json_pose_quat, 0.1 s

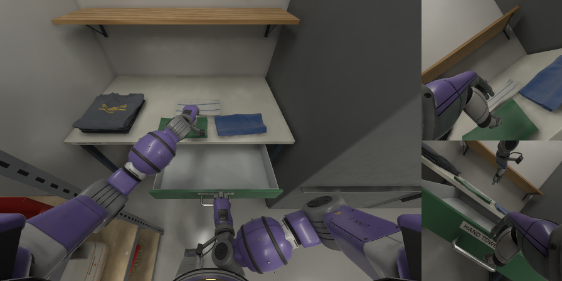R 242 -31 775, 42 0 -91, 91 0 42, 35, tips 14 22 124, 21 72 125, 4 72 125, -13 72 122. L 589 75 949, 45 -6 -89, -88 11 -46, 48, tips 15 -15 125, 21 -78 126, 4 -78 125, -13 -79 122. Base. Head 0 52. Camera 77 1 1429, 62 0 -78, 0 -100 0
{"right": {"position": [0.242, -0.031, 0.775], "rotation": [0.152, 0.692, 0.690, 0.151], "gripper": 0.035, "thumb": [0.014, 0.022, 0.124], "index": [0.021, 0.072, 0.125], "middle": [0.004, 0.072, 0.125], "ring": [-0.013, 0.072, 0.122]}, "left": {"position": [0.589, 0.075, 0.949], "rotation": [0.153, -0.643, 0.729, -0.178], "gripper": 0.048, "thumb": [0.015, -0.015, 0.125], "index": [0.021, -0.078, 0.126], "middle": [0.004, -0.078, 0.125], "ring": [-0.013, -0.079, 0.122]}, "base": [0.000, 0.000, 0.000], "head": [0.001, 0.900]}

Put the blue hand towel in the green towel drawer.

{"right": {"position": [0.259, -0.047, 0.812], "rotation": [0.140, 0.694, 0.692, 0.139], "gripper": 0.041, "thumb": [0.015, 0.019, 0.124], "index": [0.021, 0.075, 0.125], "middle": [0.004, 0.075, 0.125], "ring": [-0.013, 0.075, 0.122]}, "left": {"position": [0.580, 0.063, 0.942], "rotation": [0.141, -0.665, 0.717, -0.154], "gripper": 0.052, "thumb": [0.015, -0.013, 0.125], "index": [0.021, -0.080, 0.126], "middle": [0.004, -0.081, 0.125], "ring": [-0.013, -0.081, 0.122]}}
